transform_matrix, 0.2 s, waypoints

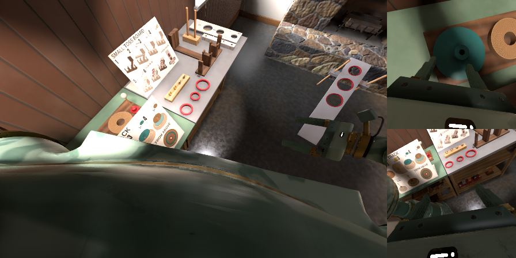R 318 -280 334, 36 73 -58, 87 -49 -7, 110. L 83 566 95, 35 36 -86, 72 -70 0, 72. Base. Camera 78 13 737, 39 9 -92, 22 -97 0
right matrix: 0.333 0.869 0.365 0.318 0.477 -0.489 0.730 -0.280 0.813 -0.069 -0.578 0.334; gripper: 0.110
left matrix: 0.601 0.717 0.352 0.083 0.619 -0.697 0.362 0.566 0.506 0.000 -0.863 0.095; gripper: 0.072
base: 0.000 0.000 0.000

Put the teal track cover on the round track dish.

right matrix: 0.333 0.870 0.365 0.318 0.477 -0.489 0.730 -0.279 0.813 -0.069 -0.578 0.334
left matrix: 0.613 0.697 0.372 0.126 0.597 -0.717 0.361 0.565 0.518 0.001 -0.855 0.079
base: 0.000 0.000 -0.001
